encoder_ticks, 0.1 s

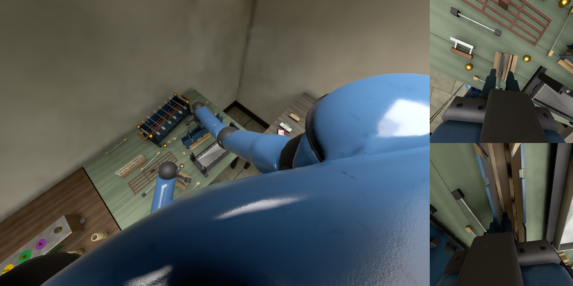R joints -5 33 41 0 -75 81, 603 -165 62, 0 0 -100, -97 -24 0, 7. L joints -31 -15 118 -12 -98 65, 339 110 145, 17 13 -98, 59 -81 -1, 24. Torso joints 826. Base. Camera 86 -26 930, 39 -18 -90, -42 -91 0
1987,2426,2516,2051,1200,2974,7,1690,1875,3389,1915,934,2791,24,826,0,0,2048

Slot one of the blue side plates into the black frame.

1987,2411,2569,2051,1162,2977,0,1690,1874,3390,1915,934,2792,24,826,0,0,2048
